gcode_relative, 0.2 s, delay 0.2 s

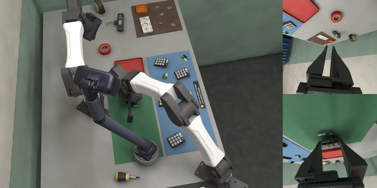R 177 193 23, 34 33 -88, -67 74 2, 50. L 264 432 225, 62 8 -78, 10 98 18, 15. Camera -444 -389 1316, 43 36 -83, 54 -84 -8

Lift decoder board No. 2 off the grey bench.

T1 G91 G1 X-0.1 Y0.5 Z0.3 A0.0 B0.1 C0.0 S64.8
T2 G91 G1 X0.0 Y0.0 Z0.0 A0.0 B0.0 C0.0 S35.5
